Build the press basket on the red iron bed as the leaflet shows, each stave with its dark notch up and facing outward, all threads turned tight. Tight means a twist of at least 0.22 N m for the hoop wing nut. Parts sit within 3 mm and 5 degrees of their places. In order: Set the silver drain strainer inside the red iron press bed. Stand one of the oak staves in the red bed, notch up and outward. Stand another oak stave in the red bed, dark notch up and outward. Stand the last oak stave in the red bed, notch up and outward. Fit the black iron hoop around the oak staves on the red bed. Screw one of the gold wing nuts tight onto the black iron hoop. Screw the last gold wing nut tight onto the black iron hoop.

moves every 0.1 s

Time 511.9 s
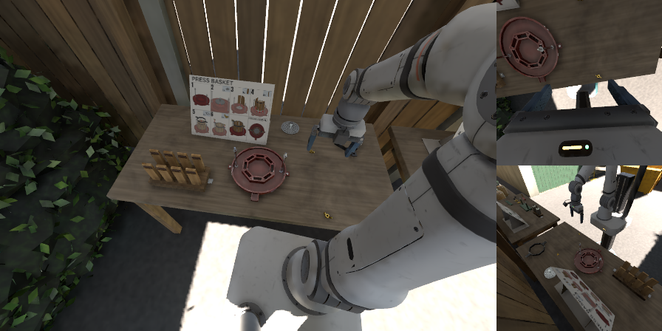C556 R566621345500600499597499477110e547511270

hold
B504500502
B514500508
B523500516
B527501522
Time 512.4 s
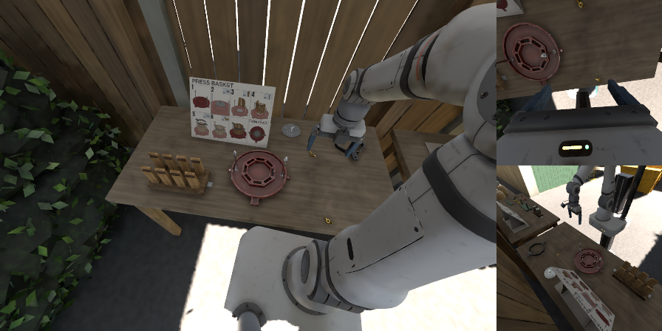C556 R566622345500600499597500477110e547511268

B524500523
B515501518
hold
hold
hold
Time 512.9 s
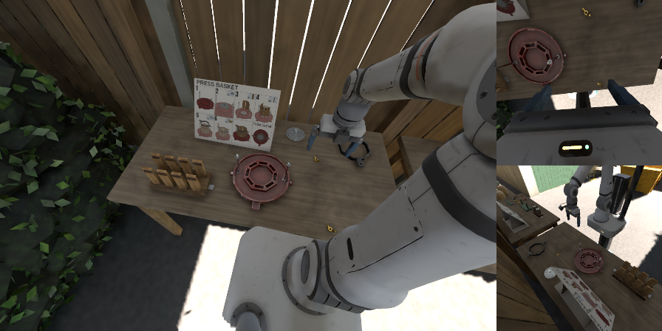C556 R566621345500600499597499477110e547511271

hold
R500503507 B500500500
R500507514500501500460
R500513527500501500460
R500520539500501500460
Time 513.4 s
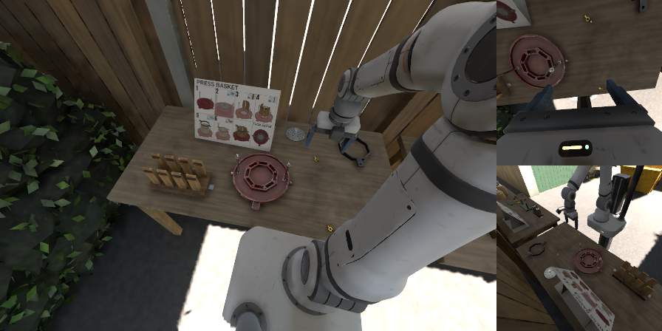C556 R566626354500600499597499476101e549512278

R501524549500502500460
R501527554500503500460
R500528556501502500460
R500528556501502500468
R500527556501503500500
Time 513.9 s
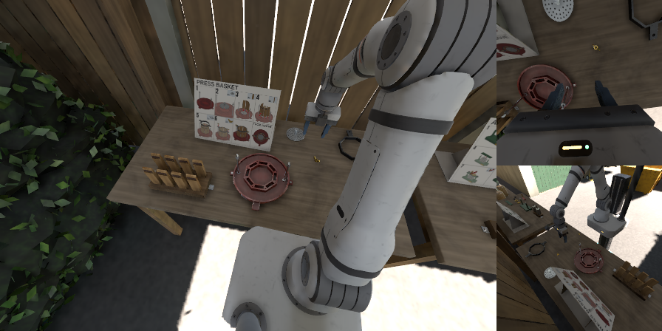C556 R567640383500600499596499472056e553523308

R500527556
R500528556501502500500
R501528556501502500500
R501527557501503500500
R500527556
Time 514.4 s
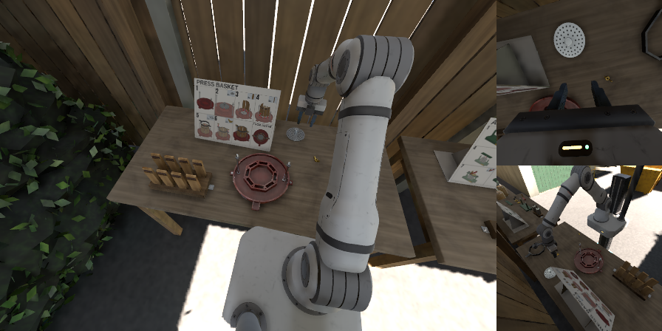C556 R567656413500600499595499468046e555544333

R500530553501502500500
R500534547501502501500
R500539533
R501540519501501500500
R501531509
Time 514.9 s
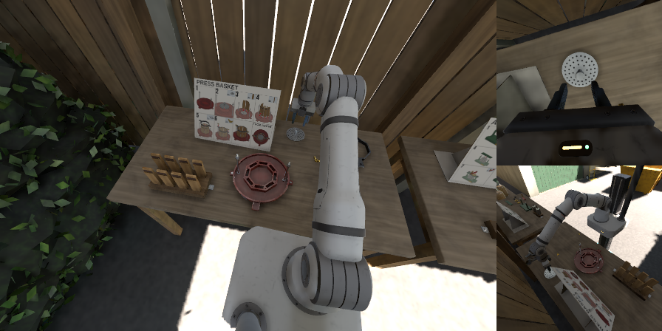C556 R567674431500600499594500465046e556571350

R500519503
R500508500
R500502499
hold
hold
R500500500
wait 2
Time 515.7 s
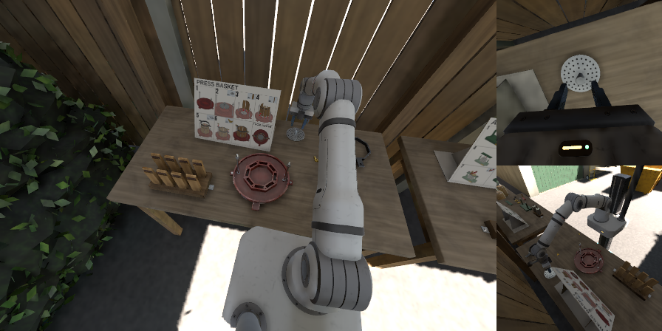C556 R567679432500600500594500465046e556575351

R501504500
R502509500
R503517500
R502522500
R501519499
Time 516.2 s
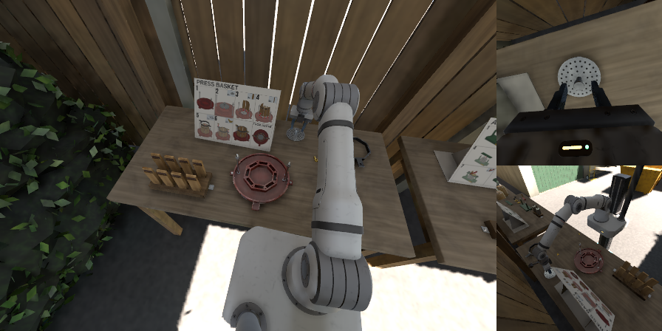C556 R568686432500600500594500465046e557579353

R500512499
R500505500
hold
hold
hold
hold
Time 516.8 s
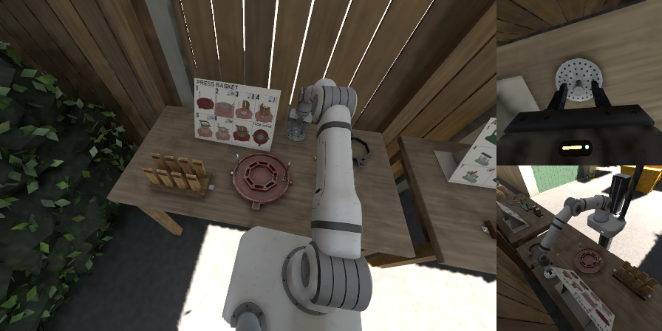C556 R568689432500600500594500465046e557581353

hold
hold
R500500500500500500465
hold
hold
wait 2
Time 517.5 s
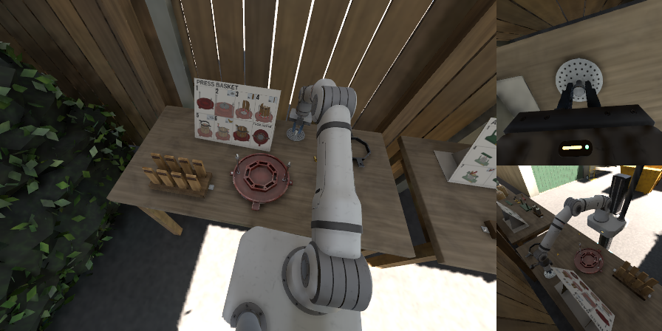C556 R568689432500600500594500465022e557581353

hold
R500500499
hold
R500496499
R500488500
R498474497
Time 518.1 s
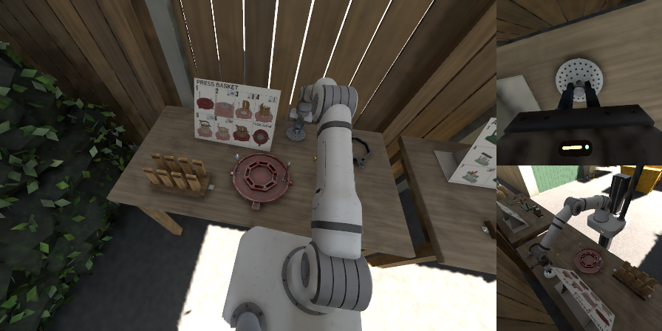C556 R568688432500600500594500465021e557580353

R494459492
R487454482
R477460468
R469473457
R463484450
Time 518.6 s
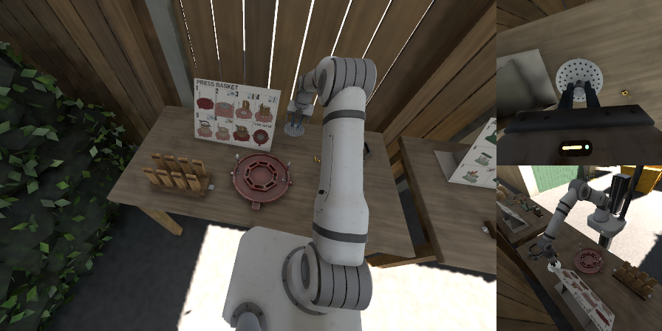C556 R559668419500600500594500465021e552556342

R461491446
R461493445
R461494445
R460494445
R460494445
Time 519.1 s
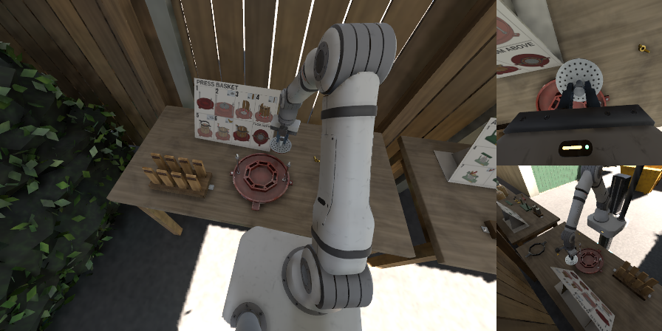C556 R537664390500600500594500465021e541537326

R460494445
R462497448
R466502454
R474513465
R483528478
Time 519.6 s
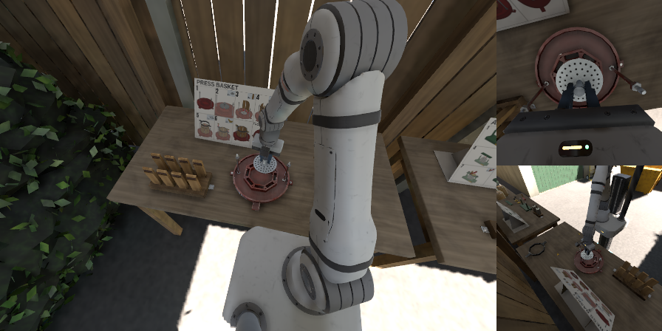C556 R519665364500600500594500465021e531528315

R491534490
R497527497
R500515499
R500505500
R500501500
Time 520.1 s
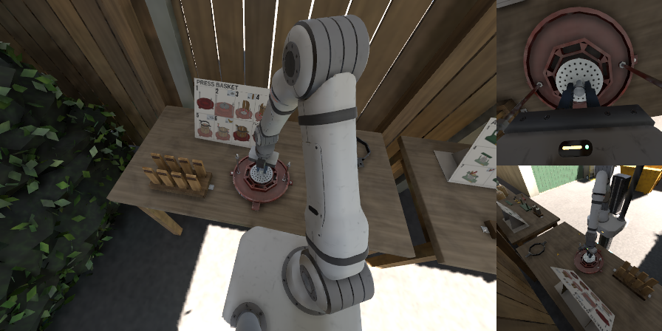C556 R517677361500600500594500465021e527534321

hold
hold
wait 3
R500505502
R500511503
R500514503
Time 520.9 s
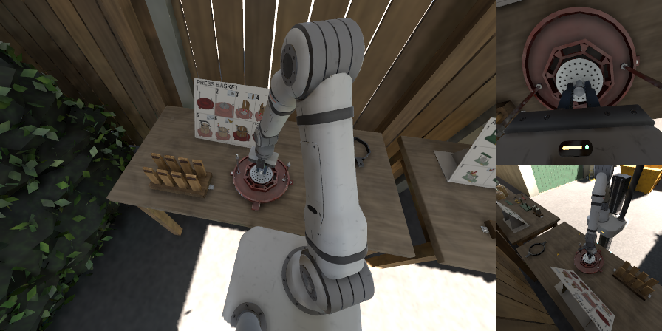C556 R517679362500600500594500465021e527536324

R500514501
R500513500
R500511500
R500506499
hold
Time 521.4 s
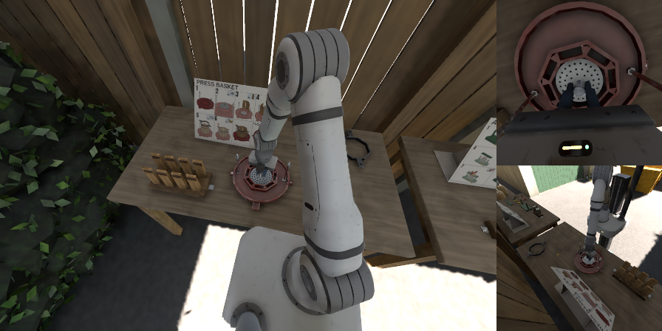C556 R516685362500600500594500465021e526540328

hold
hold
R500501500500500500517
hold
hold
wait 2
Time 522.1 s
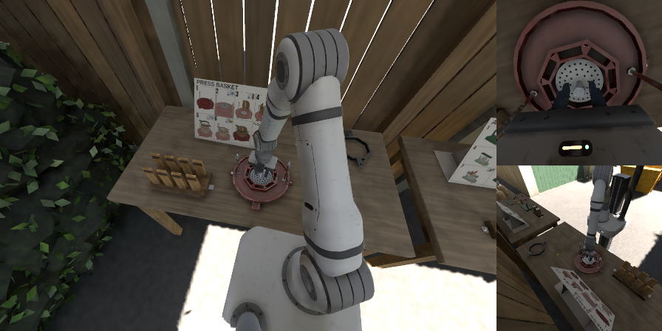C556 R516686362500600500594500465038e526541328

hold
R500498500
R500492500
R499484498500501500500
R494471495500504500500
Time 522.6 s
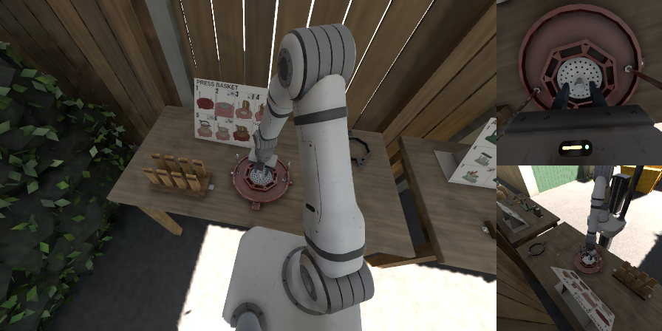C556 R516681362500600500593500464038e526538325

R487460491500508500494
R475458483500515500500
R463462476499523500500
R452471473499529500500
R446478474499532501500
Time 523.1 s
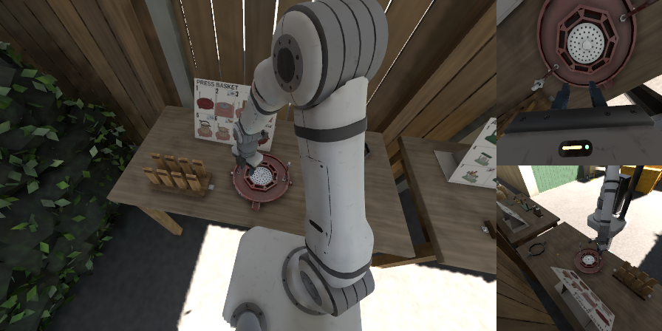C556 R498662351501600500573500431033e522525307

R443482477500533501500
R441482481500533501500
R440481485499533501500
R439481489499534501500
R440482493499533501500
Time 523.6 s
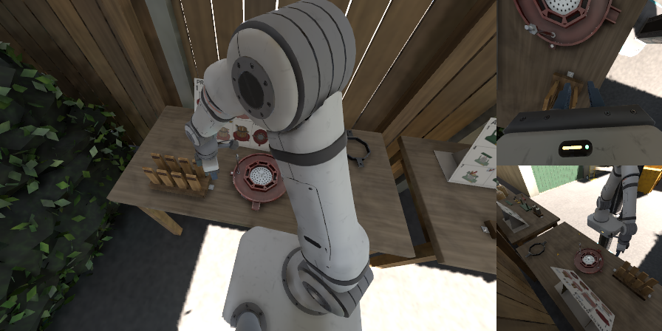C556 R469652344501600500525500403032e510524297

R442485497499531501500
R452495500500526501500
R463507502500519501500
R477522502500512501500
R488533502500506500500
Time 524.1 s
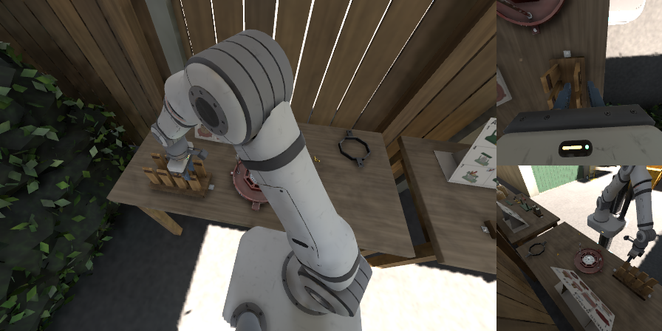C556 R446653344500600500483500401032e498531299

R496538501500502500500
R499536500
R500528500
R500519500
R500510500
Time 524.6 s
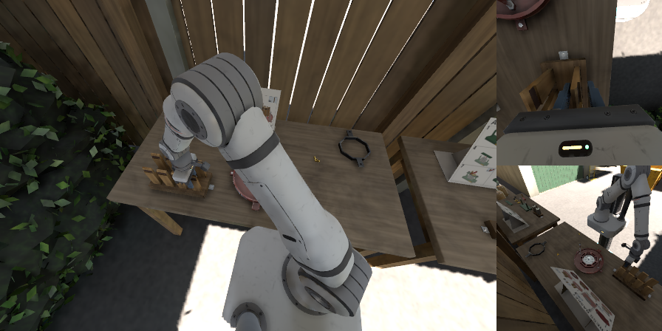C556 R445670344500600500481500402032e490539304

hold
hold
R501500500
hold
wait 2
R500500502500500500496
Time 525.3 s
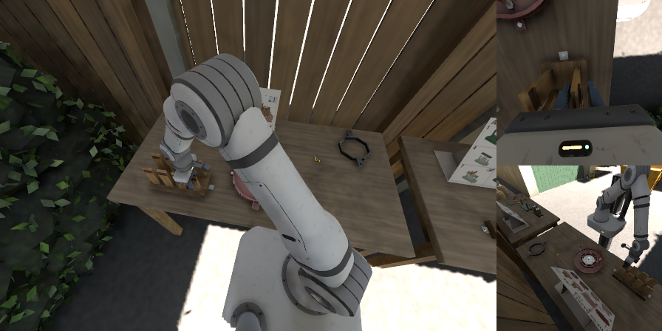C556 R445671344500600500481500402032e490540305

R501500503500500500468
hold
hold
hold
hold
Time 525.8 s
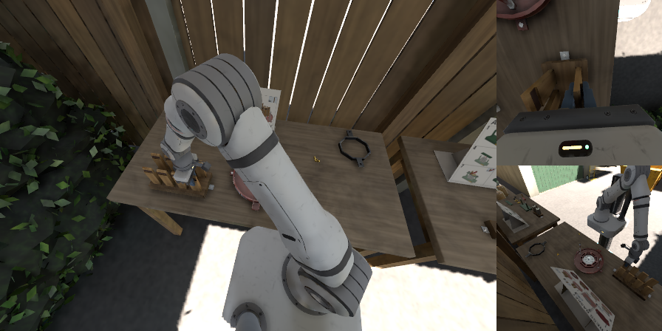C556 R445671345500600500481500402013e490540305

hold
R500498501
R500492501
R500482500
R502466499500499500500
R505453499500497500500
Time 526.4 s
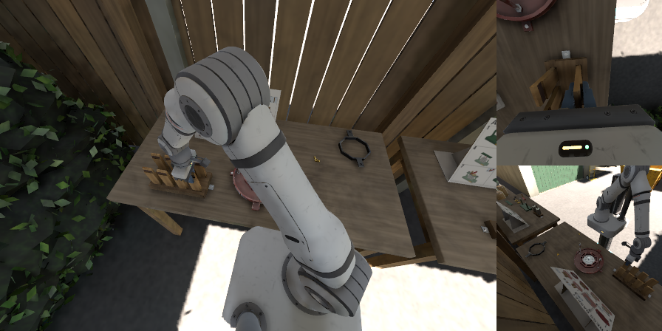C556 R446663345500600500482500402013e494536302

R515451499500490500500
R528458499500481500500
R544472500500469500500
R556485503500459499500
R563494506500453499500
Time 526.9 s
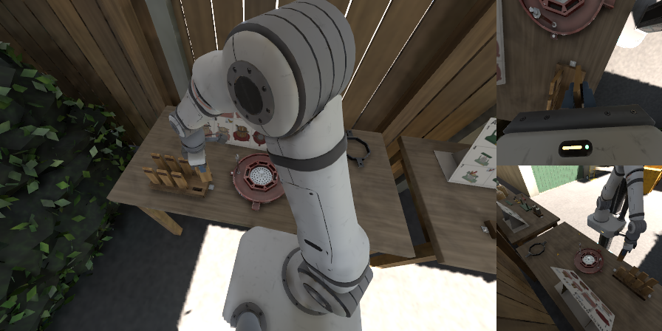C556 R464644345500600500526500404013e511523294

R565498510500450499500
R566499514501449499500
R565499518501449499500
R563500523501449499500
R562500527501449499500
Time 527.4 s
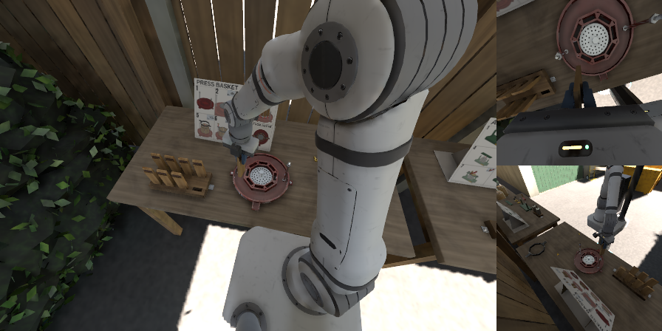C556 R495643351499600500590501456013e527518294

R560499531501449499500
R557500533501451499500
R549505532500457499500
R539512529500465499500
R526525521501476499500
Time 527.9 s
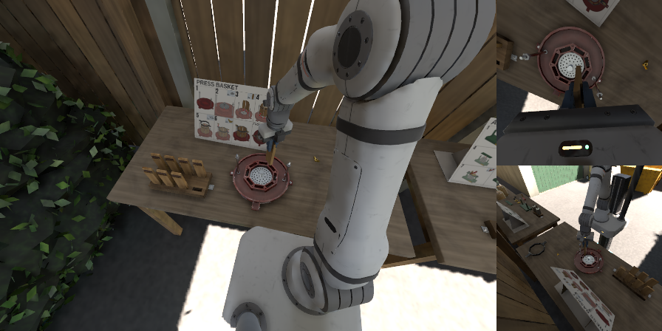C556 R526645368499600499589501545013e537521303

R515534512501486499500
R506531506
R501521502
R500511500
hold
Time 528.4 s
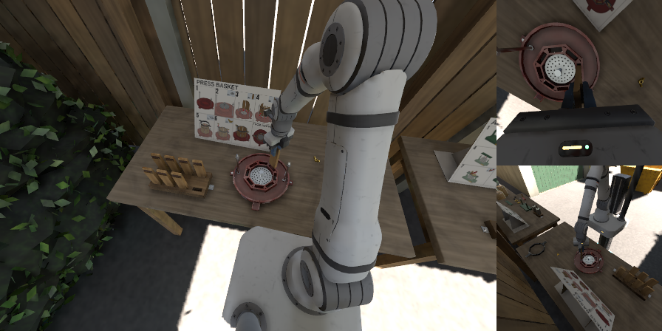C556 R530658371500600500583500556013e537527313

hold
R500500500
hold
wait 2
R500505500
R500510500
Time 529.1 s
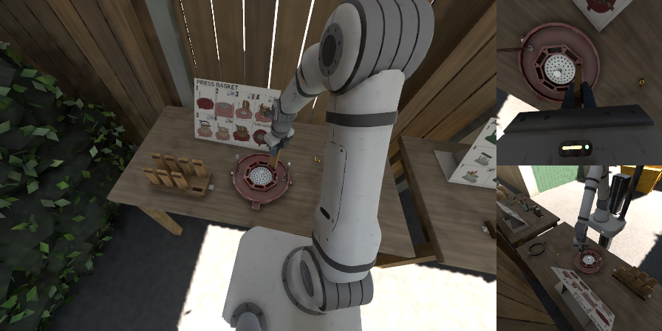C556 R530659371500600500583500556013e537527314

R500513500
R500514500
R500514499
R500513500
R500512500
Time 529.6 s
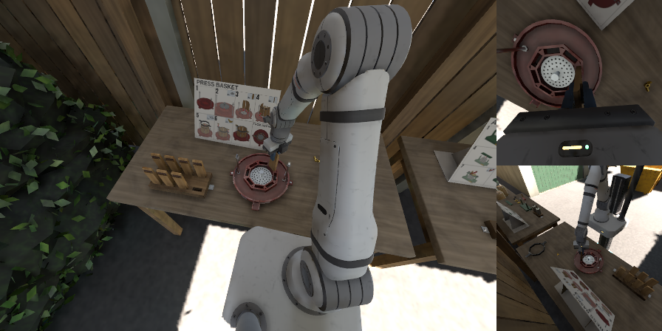C556 R530667371500600500583500556013e537531319

R500509500
R500505500
hold
hold
R500501499500500500519
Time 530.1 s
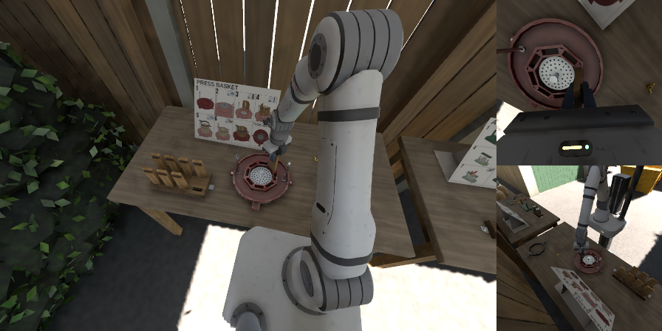C556 R530669371500600500583500556013e536532321

hold
R500501500
hold
hold
hold
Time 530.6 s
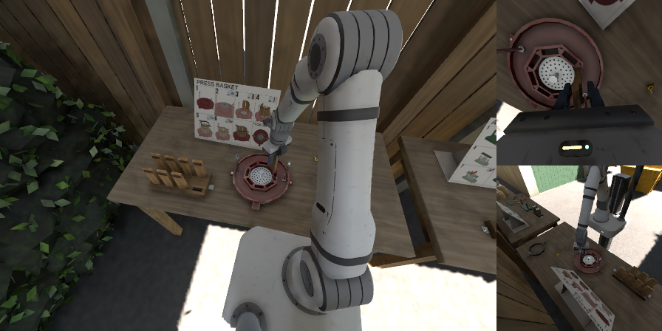C556 R530670371500600500583500556032e536532321

R500495500
R500488500
R500475499
R499458498500501500500
R493447496500506500500
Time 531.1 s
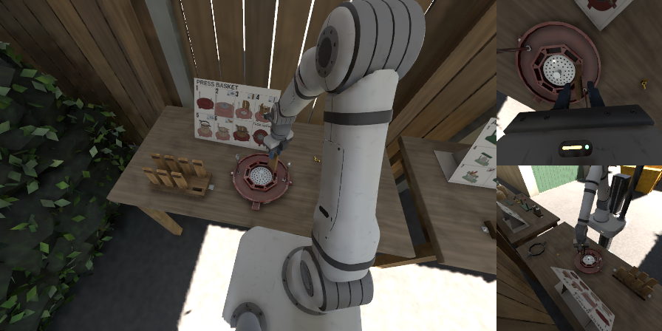C556 R530659371500600500583500555032e537527313

R484445491500513500500
R472454486500523500500
R459469482499535500500
R449485481499544501500
R443498482499548501500
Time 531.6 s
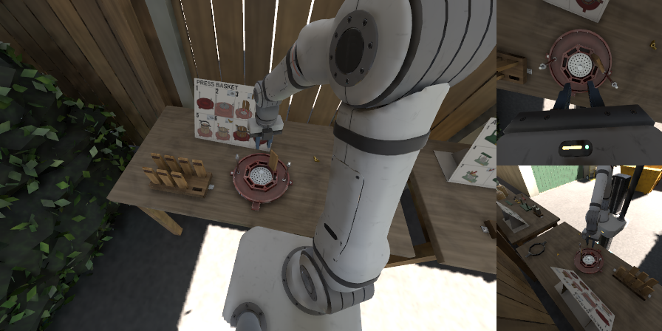C556 R513638364500600500600500507032e533518296

R440506484499551501500
R438508487499552501500
R438509492500551501500
R438509496500551501500
R437509500499552501500
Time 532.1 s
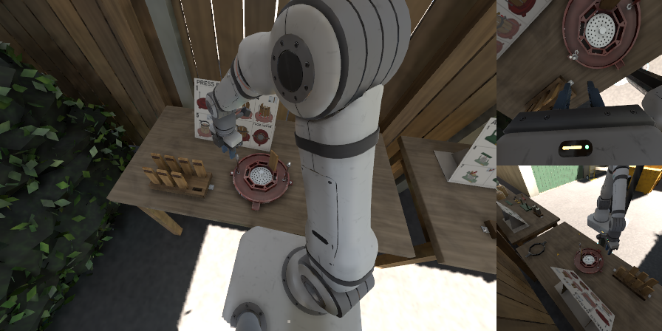C556 R480642358501600500564500423032e518522299

R436509504499552501500
R441511506500548501500
R449516508500541501500
R463525508500530501500
R477536506500518501500
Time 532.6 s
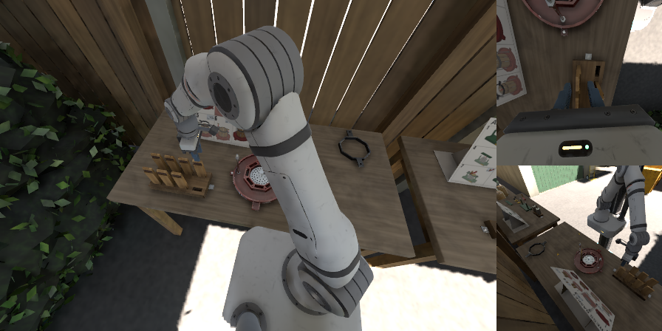C556 R452649362501600500489500401032e501534306

R489542504500509501500
R497542501
R500535501
R500525500
R500515500
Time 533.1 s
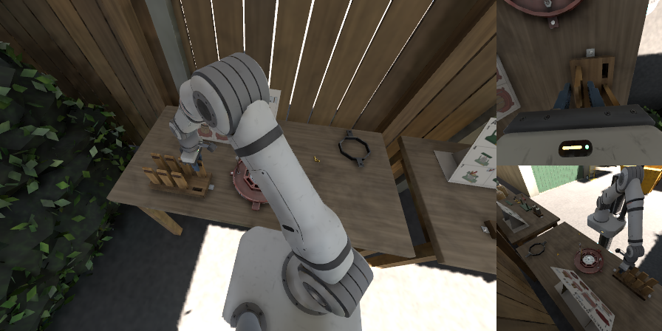C556 R449669362500600500481500402032e493544314

R500507500
hold
hold
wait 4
R500500500500500500468
hold
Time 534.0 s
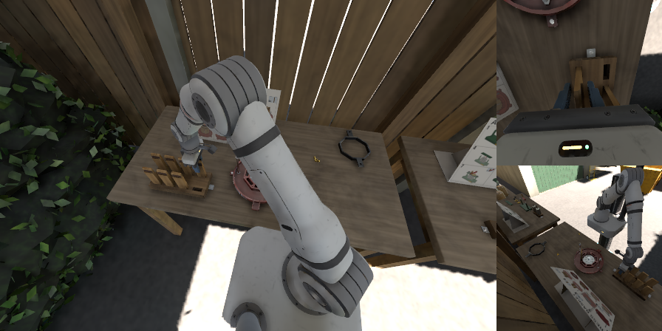C556 R449671362500600500481500402028e493545314

hold
hold
hold
hold
R500496500
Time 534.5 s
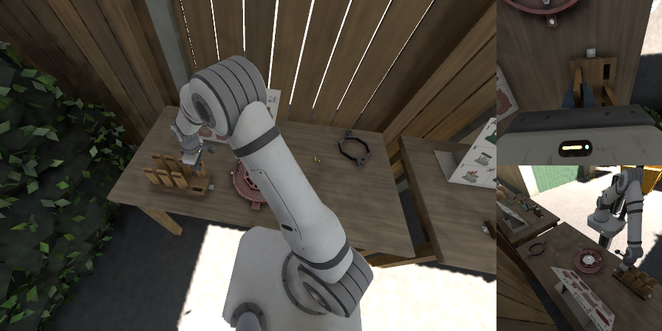C556 R449671362500600500481500402013e493545314

R500489499
R501476500
R502461500500499500500
R506453503500493500500
R512453507500483500500
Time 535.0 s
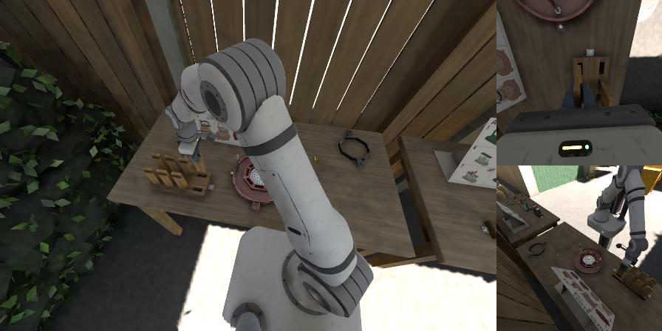C556 R451653363500600500489500401012e498537309

R521463513500471500500
R529476518500461499500
R534488519500454499500
R536495518501452500500
R537499516501451500500
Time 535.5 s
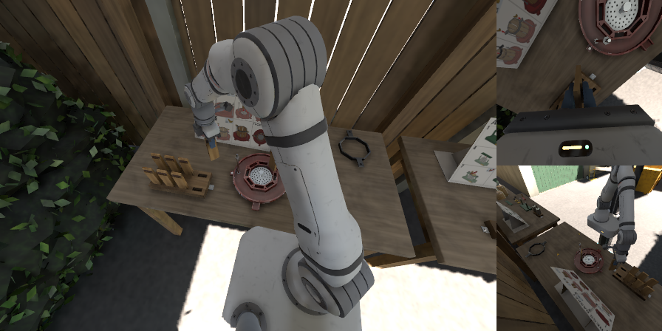C556 R467644372499600500562500422012e509531309

R537499514501451499500
R537499512501451499500
R538499510500451499500
R538499509500451499500
R538499508500451500500
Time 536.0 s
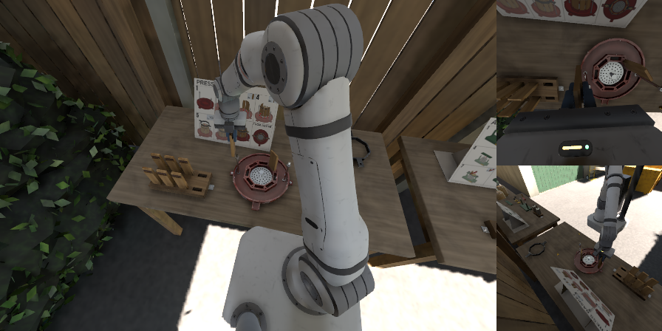C556 R488643378500600500600500502012e519529310

R539499506501451500500
R540499503501450499500
R539499501501450499500
R539499500500451499500
R539502499500453499500
